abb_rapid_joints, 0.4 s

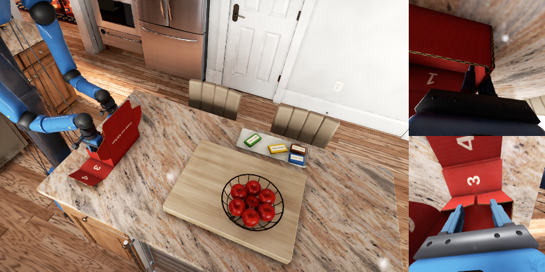R joints -12 15 95 0 -109 -79, 507 -124 87, 0 0 -100, -100 -2 0, 60. L joints -18 -2 103 -8 -74 19, 510 111 44, 47 0 -88, -2 100 -1, 13. Torso joints 831. Base. Camera 1286 -666 1123, -23 63 -75, 92 38 4
T_ROB_R: MoveAbsJ [-12.0,14.6,94.6,0.1,-109.2,-78.9], vmax, fine, tool0;
T_ROB_R: g_MoveTo 59.6;
T_ROB_L: MoveAbsJ [-17.7,-1.9,102.7,-8.4,-74.2,19.4], vmax, fine, tool0;
T_ROB_L: g_MoveTo 13.4;
Set_torso [830.5];
Set_base [0.0,0.0,0.0];

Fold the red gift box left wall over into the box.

T_ROB_R: MoveAbsJ [-12.0,14.6,93.7,0.0,-108.5,-78.9], vmax, fine, tool0;
T_ROB_R: g_MoveTo 60.0;
T_ROB_L: MoveAbsJ [-17.0,-1.5,99.4,-8.8,-72.7,20.0], vmax, fine, tool0;
T_ROB_L: g_MoveTo 10.4;
Set_torso [829.2];
Set_base [0.0,-0.4,0.0];
